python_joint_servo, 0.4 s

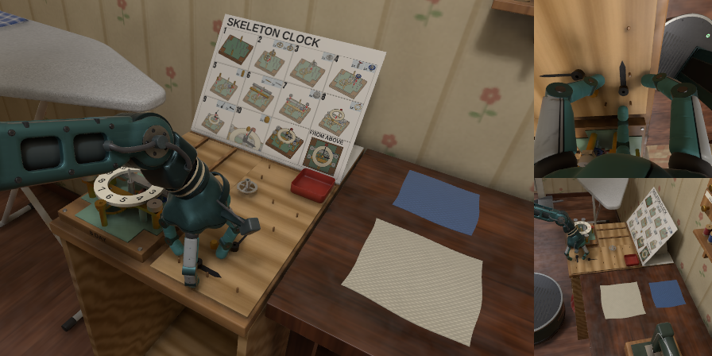R joints -9 -4 79 -21 -38 -147, 400 25 782, 0 0 -100, -98 20 0, 62, tips 0 -39 153, 34 20 153, -34 19 152. Torso joints 824. Base. Camera 169 -356 1263, 56 59 -58, 76 -64 9
arm.servo_j([-0.153, -0.070, 1.371, -0.368, -0.668, -2.568])
arm.gripper.move(0.062)
arm.move_thumb(0.000, -0.039, 0.153)
arm.move_index(0.034, 0.020, 0.153)
arm.move_middle(-0.034, 0.019, 0.152)
torso.move(0.824)
base.move(0.000, 0.000, 0.000)

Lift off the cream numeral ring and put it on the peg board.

arm.gripper.move(0.117)
arm.move_thumb(0.000, -0.069, 0.153)
arm.move_index(0.061, 0.035, 0.153)
arm.move_middle(-0.060, 0.035, 0.153)
